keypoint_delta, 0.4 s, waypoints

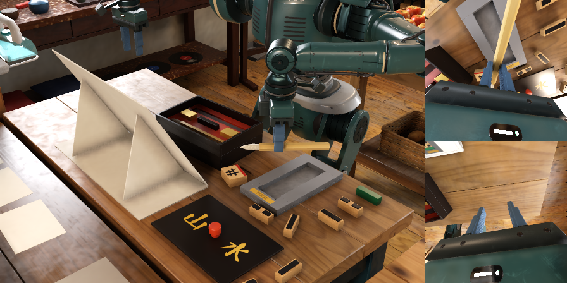R -248 575 1517, 0 100 0, -71 0 71, 48. L 133 626 1042, 0 100 0, -2 0 -100, 16. Base. Camera 745, -1 51 86, 100 2 0

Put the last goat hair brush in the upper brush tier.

R500500500 L425500640489500518507500481 B500500500
